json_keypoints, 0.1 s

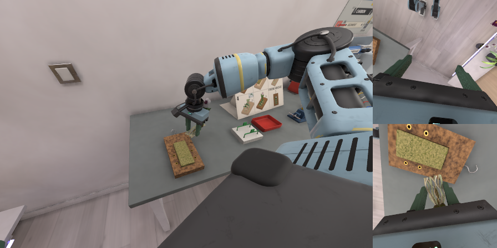R 467 -339 93, 1 1 -100, 99 17 1, 41. L 320 161 283, 0 0 -100, 0 100 0, 110. Base. Head -40 40. Camera 173 -55 474, 59 -49 -64, -64 -77 0
{"right": {"points": [466.5, -339.6, 212.7, 437.1, -344.0, 92.5, 497.2, -333.5, 92.9]}, "left": {"points": [320.1, 160.5, 403.5, 320.0, 225.5, 283.5, 319.8, 95.5, 283.5]}, "base": [0.0, 0.0, 0.000], "head": [-0.697, 0.699]}

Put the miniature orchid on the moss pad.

{"right": {"points": [451.5, -311.3, 209.7, 427.7, -323.3, 89.5, 476.0, -297.3, 89.9]}, "left": {"points": [319.9, 160.6, 404.1, 319.9, 225.6, 284.1, 319.8, 95.6, 284.1]}, "head": [-0.695, 0.698]}
